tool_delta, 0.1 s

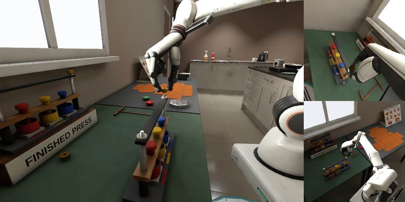R 46 125 526, 7 99 -12, -90 1 -44, 11, tips 21 45 176, 22 91 177, 9 64 89, -15 60 80, -31 59 72. Base. Camera 337, 0 33 95, 100 0 0

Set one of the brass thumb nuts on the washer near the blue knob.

R499499506500500500489t501508498i501494499m500500500r500500500l501500500
